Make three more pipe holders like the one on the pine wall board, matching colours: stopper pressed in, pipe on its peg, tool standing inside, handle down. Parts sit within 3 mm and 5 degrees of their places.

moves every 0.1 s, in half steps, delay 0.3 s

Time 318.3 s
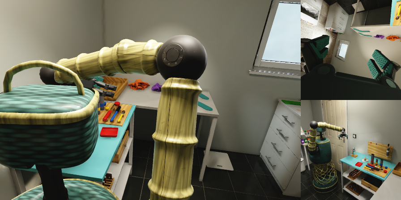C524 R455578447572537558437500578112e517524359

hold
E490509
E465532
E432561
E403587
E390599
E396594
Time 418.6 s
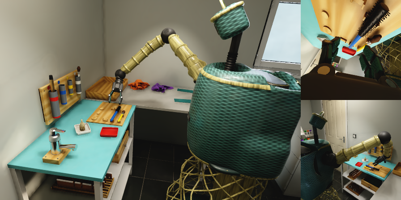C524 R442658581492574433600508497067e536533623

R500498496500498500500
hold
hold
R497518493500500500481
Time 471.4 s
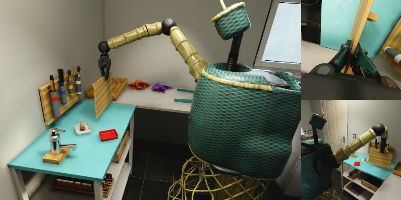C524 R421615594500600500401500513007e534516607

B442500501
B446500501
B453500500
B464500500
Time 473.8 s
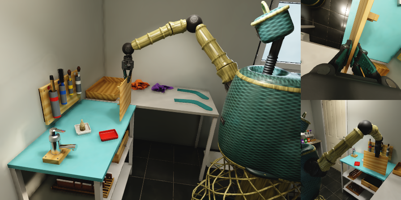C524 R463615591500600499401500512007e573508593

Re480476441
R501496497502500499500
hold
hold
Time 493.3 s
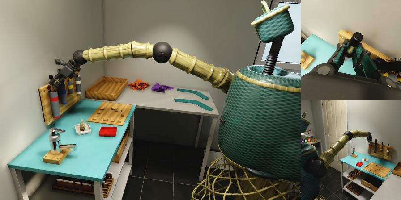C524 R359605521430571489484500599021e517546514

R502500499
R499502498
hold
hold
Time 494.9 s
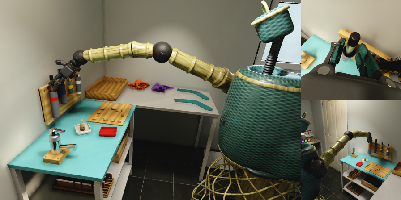C524 R359605521430571487484502599041e517546515

R554472508
R552474507e535432495
R531488506e522460495
Re507488497
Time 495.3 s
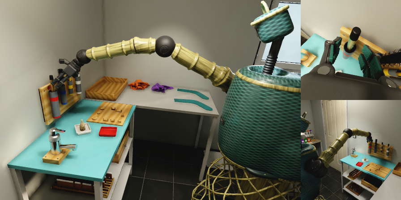C524 R365603522430570487484502599060e521538514

hold
hold
R531500521500498500503
R562504544500500500508
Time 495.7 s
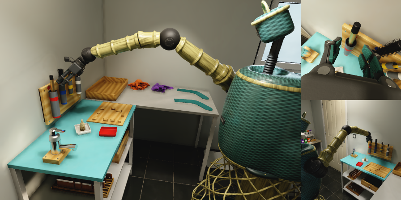C524 R371601523430571487484502599060e526528514

R579504563
R584506565500500500504
R585510562e554436570
R585510562499498498504e555444572
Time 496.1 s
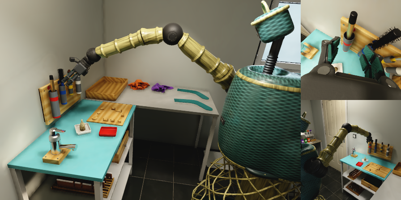C524 R379602530430570488484501599068e530521518

R586508564
R585506567500500500503
R578508561
R565508552
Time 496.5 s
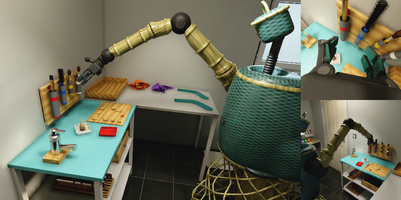C524 R397603543430570487483502599076e541507533

R537506527
R512502508
R499500498501500497500
hold
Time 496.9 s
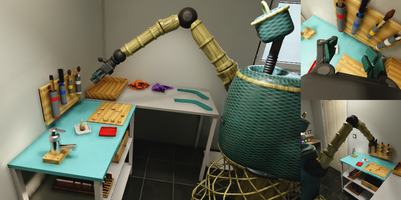C524 R412605555429570487483502599080e553500551

hold
hold
R500500500
hold
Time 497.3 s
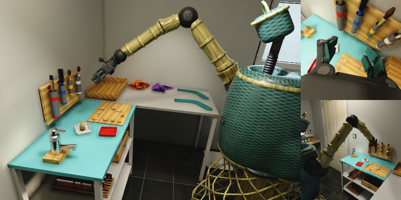C524 R413605555430570487483501599080e554499551

R500500500
hold
hold
hold
hold
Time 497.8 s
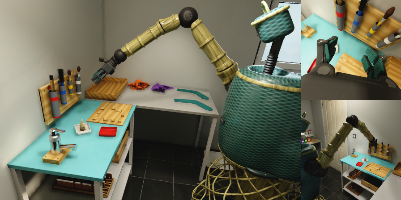C524 R413605556430571487483501599080e554499551

hold
hold
hold
hold
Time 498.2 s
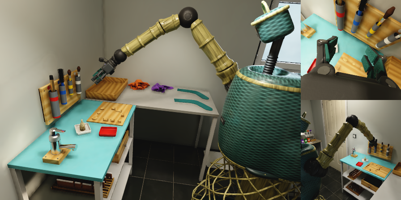C524 R413605556430571487483501599080e554499551

hold
hold
hold
hold
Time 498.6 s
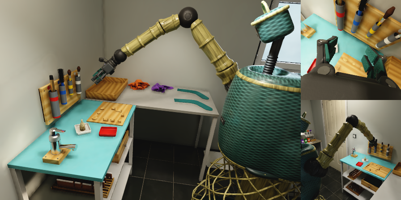C524 R413605556430571487483501599080e554499551

done
